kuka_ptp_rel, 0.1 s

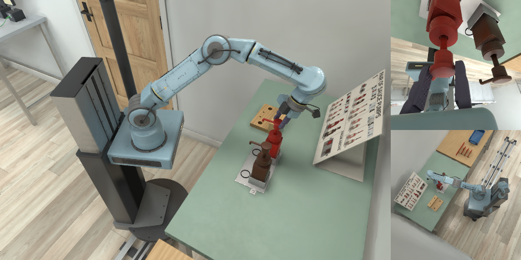R joints -15 46 -34 68 -22 110 109, 615 -44 223, -33 -11 -94, 34 -94 -1, 36. Torso joints 569. Base. Camera 434 -776 925, -14 68 -72, 99 15 -4

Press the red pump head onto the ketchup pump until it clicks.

PTP_REL {A1 0.06, A2 0.10, A3 0.01, A4 0.08, A5 0.15, A6 -0.23, A7 0.05}
GRIP(48.7)
